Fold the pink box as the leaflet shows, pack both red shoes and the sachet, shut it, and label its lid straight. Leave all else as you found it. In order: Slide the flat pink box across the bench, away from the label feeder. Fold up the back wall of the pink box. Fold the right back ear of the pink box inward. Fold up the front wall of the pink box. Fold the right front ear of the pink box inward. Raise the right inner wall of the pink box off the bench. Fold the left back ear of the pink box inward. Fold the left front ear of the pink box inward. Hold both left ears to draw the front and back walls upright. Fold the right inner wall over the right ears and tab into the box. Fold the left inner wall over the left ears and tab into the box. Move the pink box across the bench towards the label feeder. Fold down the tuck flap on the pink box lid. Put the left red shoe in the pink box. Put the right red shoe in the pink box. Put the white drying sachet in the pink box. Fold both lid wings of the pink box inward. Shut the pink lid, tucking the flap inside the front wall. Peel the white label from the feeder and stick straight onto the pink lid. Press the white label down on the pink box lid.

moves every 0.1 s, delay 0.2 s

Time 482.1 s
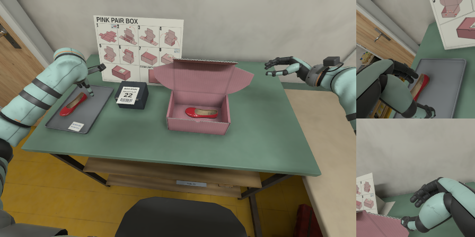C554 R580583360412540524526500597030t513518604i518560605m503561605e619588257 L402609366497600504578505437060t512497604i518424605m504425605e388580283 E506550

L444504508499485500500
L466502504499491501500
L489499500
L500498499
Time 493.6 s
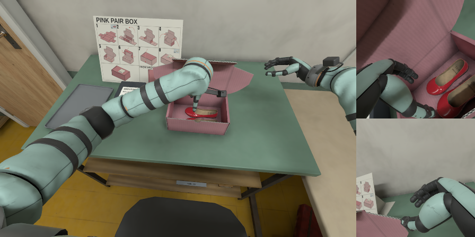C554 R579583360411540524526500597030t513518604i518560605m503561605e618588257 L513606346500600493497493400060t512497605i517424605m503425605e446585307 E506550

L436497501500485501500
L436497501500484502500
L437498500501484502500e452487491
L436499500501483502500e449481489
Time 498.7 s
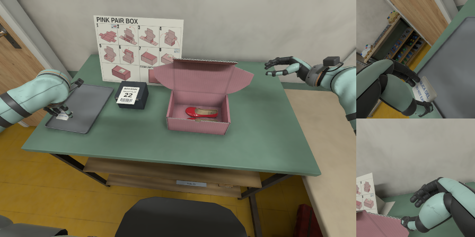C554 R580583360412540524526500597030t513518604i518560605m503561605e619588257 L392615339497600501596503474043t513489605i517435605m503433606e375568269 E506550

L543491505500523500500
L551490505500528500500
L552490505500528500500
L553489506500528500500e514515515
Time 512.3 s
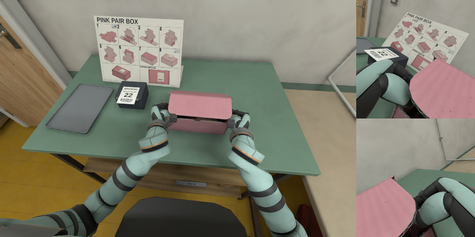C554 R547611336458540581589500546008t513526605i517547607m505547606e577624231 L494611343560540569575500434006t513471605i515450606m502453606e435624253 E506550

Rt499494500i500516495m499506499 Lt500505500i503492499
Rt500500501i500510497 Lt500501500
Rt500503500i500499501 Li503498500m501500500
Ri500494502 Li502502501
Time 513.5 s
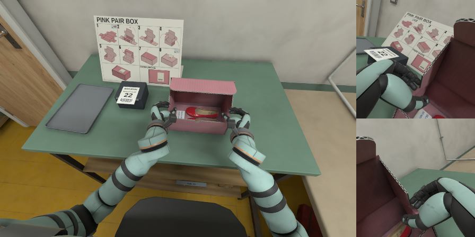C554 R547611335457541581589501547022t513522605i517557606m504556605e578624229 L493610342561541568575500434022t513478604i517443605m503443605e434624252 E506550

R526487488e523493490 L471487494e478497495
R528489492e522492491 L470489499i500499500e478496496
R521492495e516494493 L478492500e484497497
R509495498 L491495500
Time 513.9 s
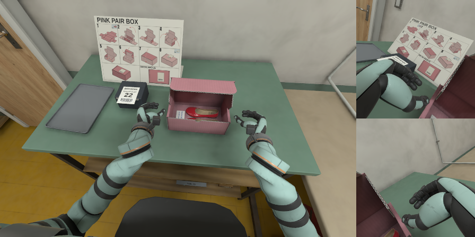C554 R557605328457541581588501547022t513522605i517557606m504556605e585622223 L483605337561540568575500434022t513478604i518444605m503443605e426624248 E506550

hold
hold
R500497503501500500500m500501500 L501498500500501502500t500501500i500499500m500499500
R505491525502496504500t500494500i500506500m500506500 L504497507496506509500t500507500i500493500m500494500
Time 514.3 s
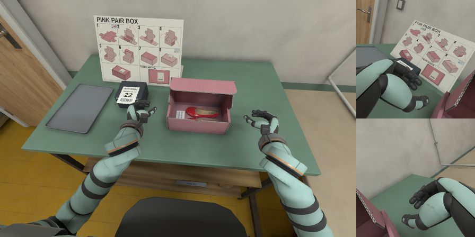C554 R562603326457541581588501547022t513522605i517557606m504556605e589620221 L477603337561541568575500434022t513478604i518444605m503443605e422623247 E506550

R510484548502492507500t500489500i500512500m500512500e522488545 L509495515492511517500t500512500i500488500m500488500
R512480559502490507500t500484500i500516500m500516500e528480554 L511494520490513522500t500516500i500484500m500484500
R512478557502489505500t500482500i500517500m500517500e528474552 L512494520489514522500t500518500i500483500m500482500
R505473538500487494500t500481500i500517500m500518500e531468542 L511494519489514522500t500519500i500482500m500482500
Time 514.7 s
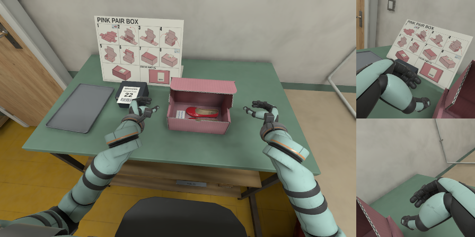C554 R565599341448536578584505554038t513515605i517565606m504565605e597616238 L480602342559556558566507425038t513486604i518435605m503435605e423620261 E506550

R496468516499486482500t500483498i500515498m500517500e533463533 L508494518489514521500t500517499i500487500m500484500
R490470498498486476500i500510498 L503496519488514519500i500491498
R487474488498488473500 L495499522486514517500
R486477484498489473500 L477506526483511511500
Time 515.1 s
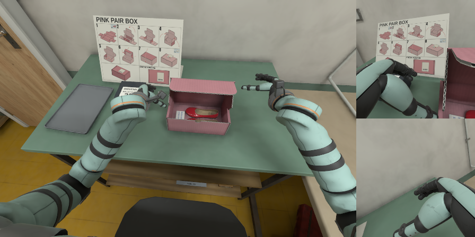C554 R566590354440542568574497567078t513494605i518585606m504584606e607605249 L483602348548580537548512413078t513506604i518415605m503415606e426615274 E506550

R485478484498489473500 L462513528481509504500
R484478483498489473500 L462515526483511496500
R484479482497489473500 L472515521486514489500
R483479482497488474500e507465523 L491511514491519486500
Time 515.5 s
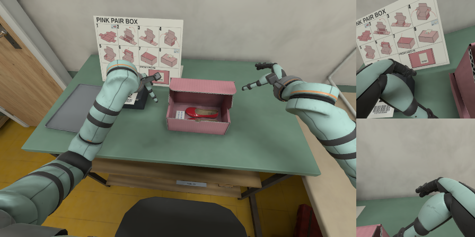C554 R560580348452567556555473579081t513490603i518589604m504590605e616591257 L474606359537593507530495405080t513511603i518415605m503411606e425606286 E506550

R481480484497488474500 L509507509495522486500
R474481488496489474500 L521505507498523486500
R465484493494489475500 L527505505499523486500
R453491504492491481500 L529506504500523486500
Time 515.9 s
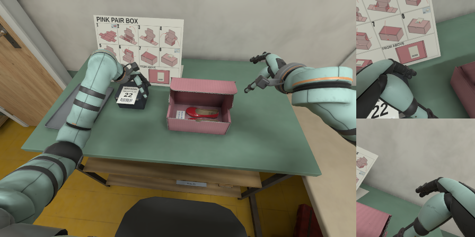C554 R554572340475585547526459588081t513490603i518589604m504590605e619577267 L470611366551584480500477403080t513511603i518415605m503411606e421601290 E506550

R444497514490493488500 L531507502500523486500
R439500520490495493500 L537513499500519488500
R439503522490496495500 L539518496501514491500
R440504521490496496500 L526512495501508496500
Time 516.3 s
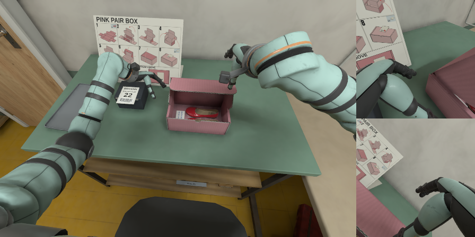C555 R532569343497595532500468595081t513490603i518589604m504590605e597564293 L485614367557570457457480412080t513511603i518415605m503411606e433597297 E506550

R444503519491496497500
R465501511495498499500
R488500502
L501498499
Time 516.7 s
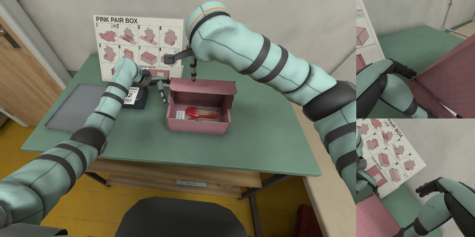C555 R509571351502598519494482598081t513490603i518589604m504590605e577559301 L494619365556567451447483417080t513511603i518415605m503411606e438597298 E506550

hold
hold
hold
R500498499
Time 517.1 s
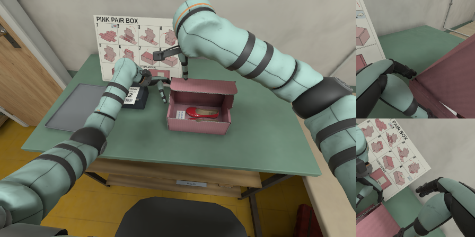C555 R506571352502598518493483598081t513490603i518589604m504590605e574559302 L494619366556567451447483417080t513511603i518415605m503411606e438597298 E506550

R501498499
hold
hold
hold
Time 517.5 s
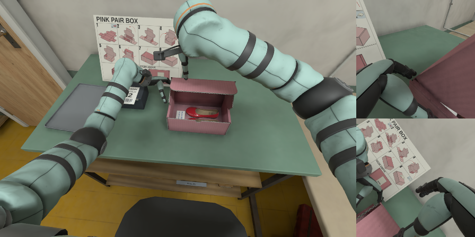C555 R506571352502598518493483598081t513490603i518589604m504590605e575559302 L494619366556567451447483417080t513511603i518415605m503411606e438597298 E506550

R500503497 L500498494
R500508496 L499498490
R500509495 L499499492
R500509494 L500499496
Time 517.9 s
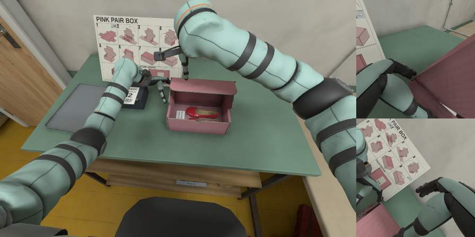C555 R506572352501598518493483598081t513490603i518589604m504590605e575559302 L494619365556567451447484417080t513511603i518415605m503411606e437598297 E506550

R499513490
R499516486
R499518485
R499519485
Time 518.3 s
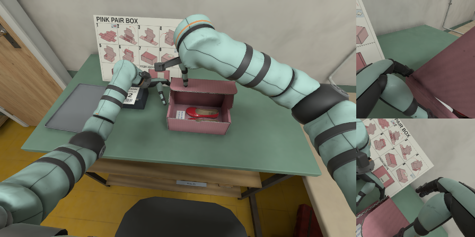C555 R506578350501598518493482598081t513490603i518589604m504590605e576563301 L494619363556567451447483417080t513511603i518415605m503411606e437599296 E506550

R499520486
R499520489
R500522491
R500522494502500500500
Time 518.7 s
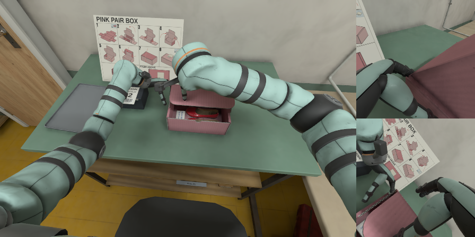C555 R505587344501598518493482598081t513490603i518589604m504590605e577569299 L494619363556567451447483417080t513511603i518415605m503411606e437599296 E506550

R500521501505500499500
R501520507508500499500t501500500
R502518513511500499500t501501500
R503514515511500499500
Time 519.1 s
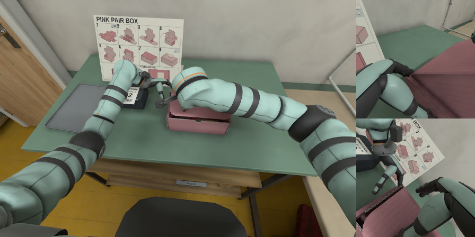C554 R505597342502598521493479598081t512489603i518589604m504590605e578575297 L494619363556567451447483417080t513511603i518415605m503411606e437599296 E506550

R502508510507500499500t501503500 Li500496499
Rt500503500
Rt500504501 Li501496499
Rt500505501
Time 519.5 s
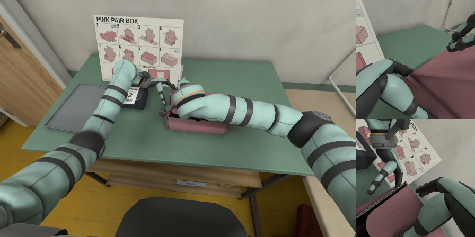C554 R506603348504594533493467594081t513488602i518589604m504590605e579578295 L494619363556567451447483417080t513511603i517413605m503411606e437599296 E506550

Rt500506502
Rt500506502
Rt500505501 L501498499
hold
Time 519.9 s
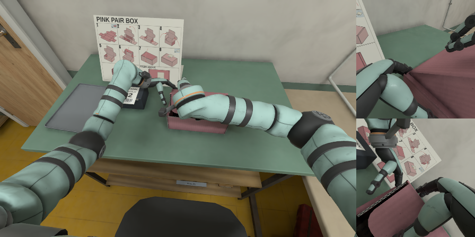C554 R506603348504594534493467594081t513491603i518589604m504590605e579578295 L494619363556567451447483417080t513511603i518409603m503410606e437599296 E506550

Rt500503500 L501498498i500502501
L501498498i500503501
hold
Li501504501
